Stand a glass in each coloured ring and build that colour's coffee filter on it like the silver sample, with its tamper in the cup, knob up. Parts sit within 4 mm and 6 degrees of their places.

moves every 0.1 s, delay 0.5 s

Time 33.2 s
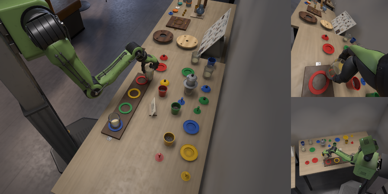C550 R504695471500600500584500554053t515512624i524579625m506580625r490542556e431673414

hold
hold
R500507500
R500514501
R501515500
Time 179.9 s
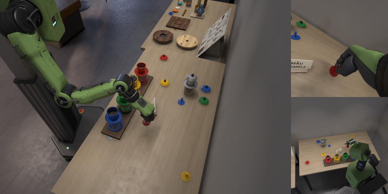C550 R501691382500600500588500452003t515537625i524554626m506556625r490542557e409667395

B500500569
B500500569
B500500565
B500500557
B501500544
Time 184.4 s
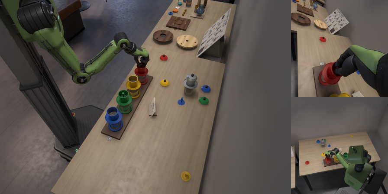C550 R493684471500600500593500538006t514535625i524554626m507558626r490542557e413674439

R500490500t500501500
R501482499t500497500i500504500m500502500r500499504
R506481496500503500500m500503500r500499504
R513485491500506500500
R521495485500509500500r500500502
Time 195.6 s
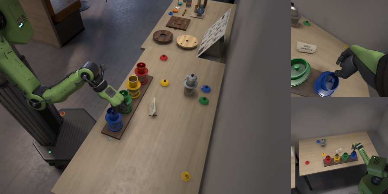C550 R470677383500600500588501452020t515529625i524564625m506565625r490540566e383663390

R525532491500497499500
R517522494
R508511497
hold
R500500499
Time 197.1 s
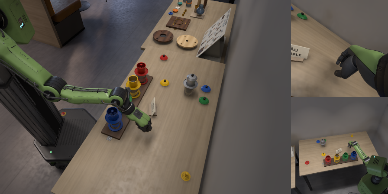C550 R497703375501600500591500458020t515529625i524564625m506565625r490540566e402654393

B566496464
B566496465
B563496468
B559497471
B552497477
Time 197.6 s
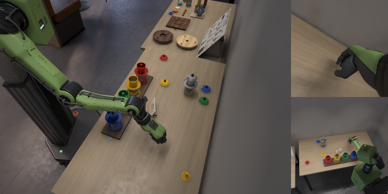C550 R515703358500600500586500449020t515529625i524564625m506565625r490540566e422654386

R499499501 B544498481
B534498486
B524498491
R498498501 B512498496
hold
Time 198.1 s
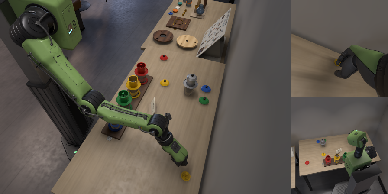C550 R536703333500600500579500438020t515529625i524564625m506565625r490540566e446653373

hold
hold
hold
hold
hold
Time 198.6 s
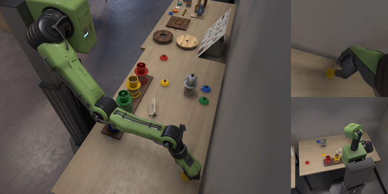C550 R546704322500600500575500434020t515529625i524564625m506565625r490540566e458653366

hold
hold
hold
B500500500
R500502499
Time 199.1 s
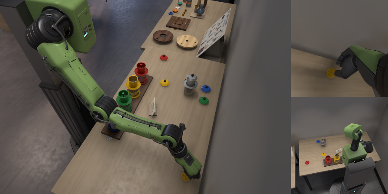C550 R545703322500600500576500435020t515529625i524564625m506565625r490540566e458653366

R500503499
R500502499
hold
hold
R500506500
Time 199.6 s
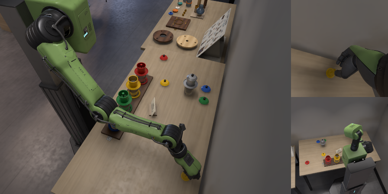C550 R545703322500600500575500434020t515529625i524564625m506565625r490540566e458653366

R500513500500499500500
R500515501
R500513501500499500500t500505500i500496500m500495500
R500511501500499500500t500506500
R500508500t500506500i500495500m500495500
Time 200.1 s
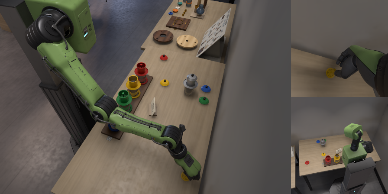C550 R545704322500600500575500434020t515529625i524564625m506565625r490540566e458653366

Rt500506500i500495500m500495500
Rt500505500i500495500m500495500
Rt500502500m500494500
Rt500504498i500498499m500498499
Rt501509497i499497499m500498498r500500499
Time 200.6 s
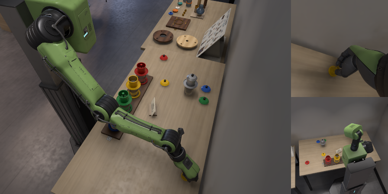C550 R545711322500600500577500436012t515534625i524561625m506560626r490540566e459653366

Rt501510497r500500497
Rt500507498
Rr500500497
R500499500i499496498r500500497
R500490501m500497498
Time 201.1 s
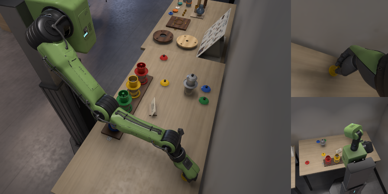C550 R545712322500600500577500436005t515536625i524557626m506556626r490540566e459653366

R498479503500501500500r500501498
R493472511m500497499
R486470520500499500500t501507498r500501499
R479475531500497500500r500501498
R474480539500495500500t501508498i499495499
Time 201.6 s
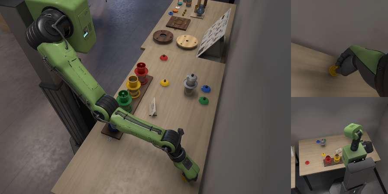C550 R545711322500600500577500436005t515538624i524558625m506557625r490540561e459653366

R473484542501494501500m500496498
R475486541501494501500r500501499
R480490533501494501500t501508497
R486493523500495500500
R494497512
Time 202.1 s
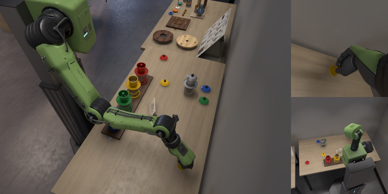C550 R538697332501600499578499437005t515538625i524558625m506557625r490542558e451660369

hold
R501500501
hold
B500500501
B496500507
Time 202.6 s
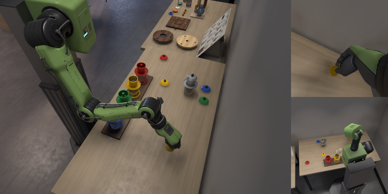C550 R527691348501600499583499445004t515538624i524558626m507556625r490543557e439668376

B488500519
B479499533
R498498502500500500500 B472499544
B466499553
R499499501 B461498561
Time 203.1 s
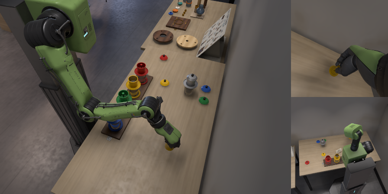C550 R527691349500600500584500445004t515538624i524558626m507556625r490543557e439668377

R500500500 B458498569
B456497573
B455497574
B457497571
B461498565
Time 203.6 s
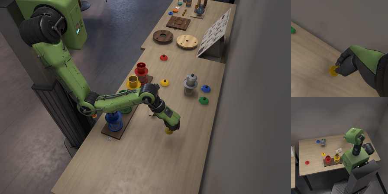C550 R528691373500600500591500460004t515538624i524558626m507556625r490543557e437668385

B465498558
B471499549
B479499536
B487499523
R501501500 B494500511
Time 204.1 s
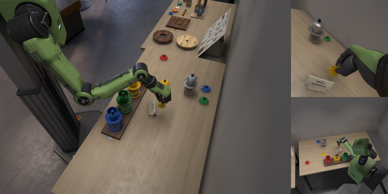C550 R520691411500600500599500486004t515538624i524558626m507556625r490543557e429668398

R501501499
hold
hold
hold
hold
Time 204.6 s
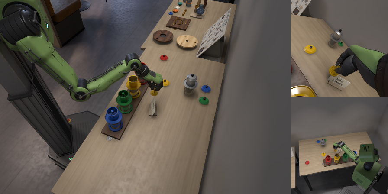C550 R511691430500600500600500500004t515538624i524558626m507556625r490543557e423668405

hold
hold
hold
hold
R494492502500499500500
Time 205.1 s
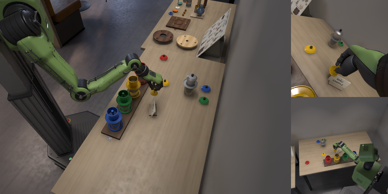C550 R512691429500600500600500500004t515538624i524558626m507556625r490543557e422668405

R488482505500498500500
R481472508500497500500
R475465511500496500500
R470465514500494500500
R465469516500492501500
R460480517500489501500
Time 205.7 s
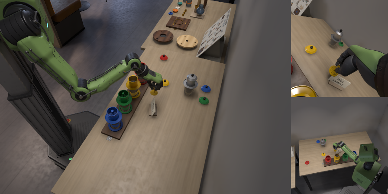C550 R511690430500600500600500500004t515538624i524558626m507556625r490543557e422668405

R459490518500488501500
R466496515500489501500
R477499511500492501500
R488501506
R497501503500498500500
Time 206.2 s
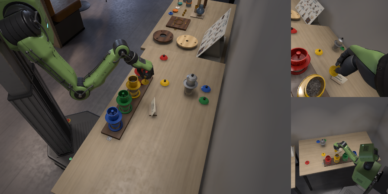C550 R497673436501600500600499510004t515538624i524558626m507556625r490543557e420670409

R500500501
hold
R500501500
R500509501
R500517500
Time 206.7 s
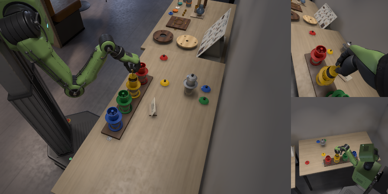C550 R482671442500600500597500525004t515538624i524558626m507556625r490543557e410673415

R500522500
R500524500
R500521500
R500515500t501505498i499496498m499498499
R500508500500500500500t500502500i500499500m500499500
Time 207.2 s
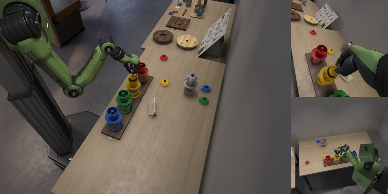C550 R482673442500600500596500526004t515538624i524558626m507556625r490543557e409673415

R500504501t500499500i500501500m500501500
Rt500498500i500502500m501502500
Rt500497500i500503500m500504500
R500499500i500503500
Rt500498500m500502500r500500501
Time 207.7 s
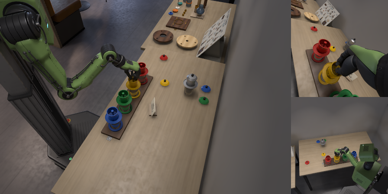C550 R482683442500600500596500526005t515537624i524557625m506556625r490543557e402675413

Rr500498504
Ri500499500r500499505
R500495500r500499505
R500488500r500499505
R502482502t500495500i500505500m500505500
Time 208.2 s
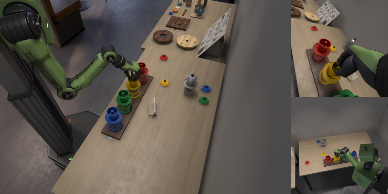C550 R482684442500600500596500526012t515534625i524561626m506561625r490543557e402675413

R505481505500499500500
R511486511500497500500
R517496517500495500500t500498500
R519502519500494500500
R516504516500495500500
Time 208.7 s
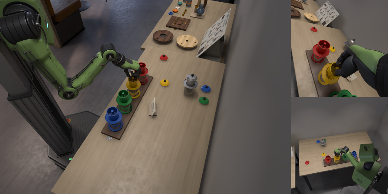C550 R482681442500600500596500526013t515533624i524561626m507561625r490540565e403675413

R511503511500497500500
hold
hold
hold
hold
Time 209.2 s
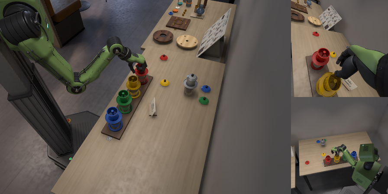C550 R489677450500600500594500533023t515528624i524566626m507566625r490540566e412672420

B501500499
B508500491
B520500475
R502501500 B535499458
B546498444
R504502499 B554497436
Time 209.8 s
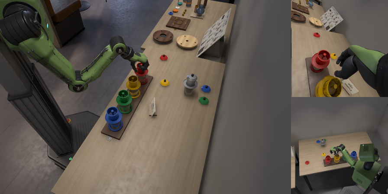C550 R491677452500600500594500535023t515528624i524566626m507566625r490540566e413671422

B556497433
B555497436
B548497443
B539498454
B526499470
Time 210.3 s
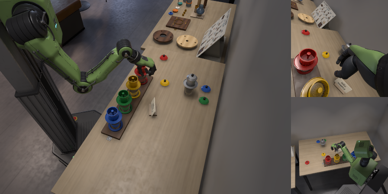C550 R503677440500600500597500524023t515528624i524566626m507566625r490540566e423671419

R498499501 B512499487
B510500500
B522500507
B538500510
B545500512
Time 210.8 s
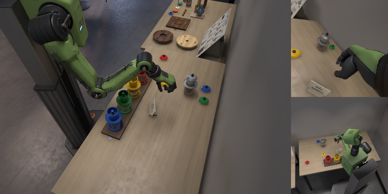C550 R526678412500600500600500502023t515528624i524566626m507566625r490540566e442671411

B542500513
B531500510
R494496501 B514500505
hold
hold
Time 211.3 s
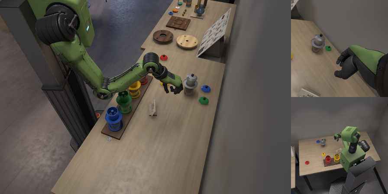C550 R535676411501600500600499501023t515528624i524566626m507566625r490540566e453671410

hold
hold
hold
hold
hold
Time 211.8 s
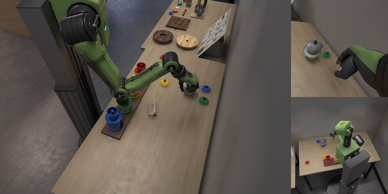C550 R551677414500600500600500504023t515528624i524566626m507566625r490540566e468671411

R506505503500499500500
R515512507500497500500
R524519511500496500500
R530524514500495500500
R533527516500495500500
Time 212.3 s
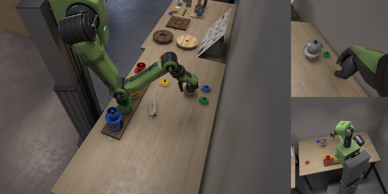C550 R551677414500600500600500504023t515528624i524566626m507566625r490540566e468671411

R535528518500495499500
R535529518500495499500
R535529517500496499500
R534528517500496499500
R532526515500497499500
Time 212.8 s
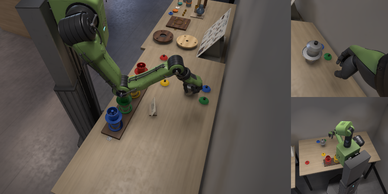C550 R560685418499600500600501509023t515528624i524566626m507566625r490540566e472669413

R525520512
R517513508500499499500
R508506504
hold
R500500501500500500500
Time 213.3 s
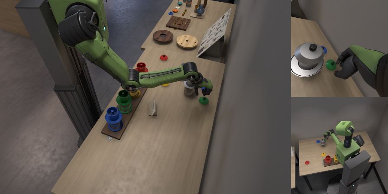C550 R578700427499600500598501518023t515528624i524566626m507566625r490540566e483663418

hold
hold
R501506499
R501512499
R500514499500501500500
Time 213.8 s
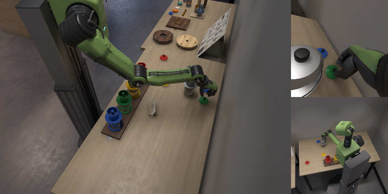C550 R586707431500600500598500520023t515528624i524566626m507566625r490540566e490658418

R500513499t500505500i500494500m500496500
R500511500t500506500m500495500
R500508500i500493500m500495500
Rt500505500i500493500m500495500
Rt500505500i500493500m500495500
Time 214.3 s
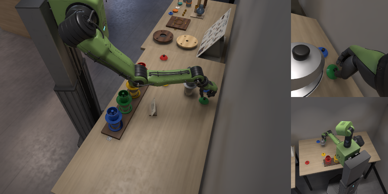C550 R587709431500600500598500520023t515528624i524566626m507566625r490540566e491658418

Rt500505500i500493499m500494500
Rt500503499i499497499m499499499
Rt501507497i499496498m499497498r500500499
Rt501511496i498496498m499496497r500500497
Rm500496498
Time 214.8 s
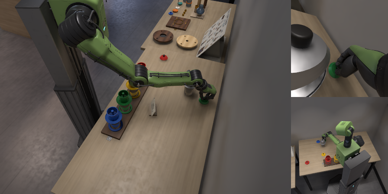C550 R587714431500600500598500519010t515534625i524558626m507560625r490540566e491658418

Ri499495498m500496498r500500497
R500498500r500500497
R500490500
R500478500r500500497
R500464499500499500500
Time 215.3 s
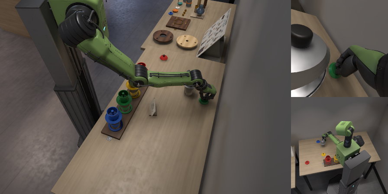C550 R587714431500600500598500519005t515536624i524554626m506557625r490540564e491658418

R499454498m500495498r500501497
R498448497
R497447496
R497448495r500501499
R498452495
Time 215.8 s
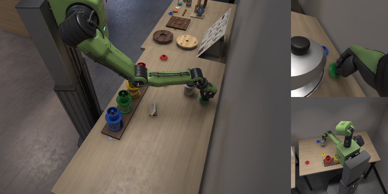C550 R587710431500600500598500519005t515536624i524554625m506558625r490540560e491658418

R499462496
R499473497r499501499
R499486499
hold
hold
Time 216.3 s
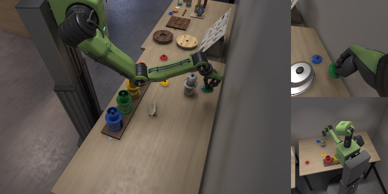C550 R585683429500600500598500520005t515536624i524554625m506558625r490542557e493656418

hold
hold
hold
B495500500
B487500498
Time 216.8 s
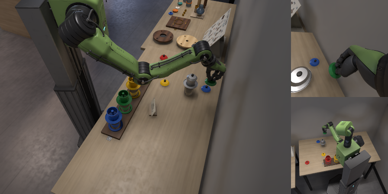C550 R585671428500600500598500520005t515536624i524554625m506558625r489543555e496653418

B477500496
B468500494
B460500492
B453501490
B446501489
B440501491
B435501491
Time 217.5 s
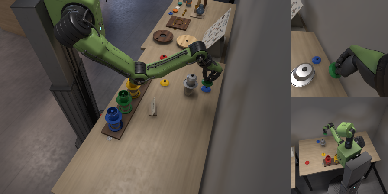C550 R578671427499600500598501519005t515536624i524554625m506558625r489543555e491653418

B432501490
B431501489
B431501489
B431501489
B432501490
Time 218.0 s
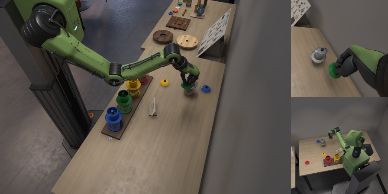C550 R549671422500600500599500516005t515536624i524554625m506558625r489543555e463653416

B436501490
B440500491
B446500492
B453500492
B461500492
